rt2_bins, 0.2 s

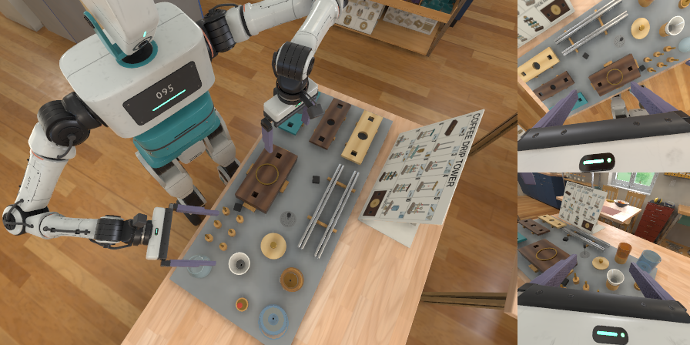R 456 -131 213, 57 69 -44, 77 -64 0, 128. L 389 206 323, 0 0 -100, 0 -100 0, 128. Base. Camera 668 -91 970, -34 22 -91, 64 77 -5

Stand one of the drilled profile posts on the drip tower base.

0 129 130 107 127 127 128 80 138 132 115 134 124 153 80 128 128 128
